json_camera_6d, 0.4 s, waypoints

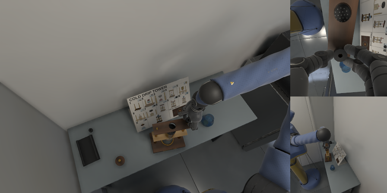R 241 132 1015, 1 46 89, -21 -86 45, 19, tips 0 -21 176, 15 21 177, -15 21 177. Base. Camera 1342, -1 -46 -89
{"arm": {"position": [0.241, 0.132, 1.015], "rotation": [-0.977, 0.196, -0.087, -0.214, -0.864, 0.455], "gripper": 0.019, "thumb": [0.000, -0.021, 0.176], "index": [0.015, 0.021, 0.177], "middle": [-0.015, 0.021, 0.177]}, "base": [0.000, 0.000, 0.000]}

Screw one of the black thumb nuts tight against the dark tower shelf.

{"arm": {"position": [0.241, 0.134, 1.015], "rotation": [-0.977, 0.196, -0.087, -0.214, -0.864, 0.455], "gripper": 0.004, "thumb": [0.000, -0.008, 0.171], "index": [0.015, 0.011, 0.174], "middle": [-0.015, 0.010, 0.174]}, "base": [0.000, 0.000, 0.000]}
